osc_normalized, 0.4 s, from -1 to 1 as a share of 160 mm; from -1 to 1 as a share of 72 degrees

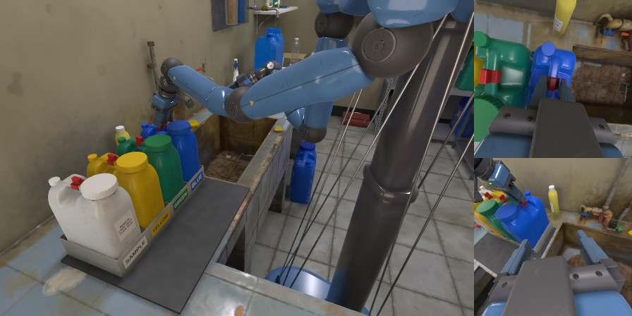R 430 -412 662, 86 23 -45, 26 -97 0, 94. L 652 -221 622, 38 -13 -92, -32 -95 0, 27. Base. Camera 261 671 1039, 9 -84 -53, -99 -10 -1

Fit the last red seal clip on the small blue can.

[0.000, 0.000, 0.000, 0.000, 0.000, 0.000, -1.00, -0.052, 0.123, 0.331, -0.010, -0.021, -0.001, -0.42, 0.000, 0.000, 0.000]
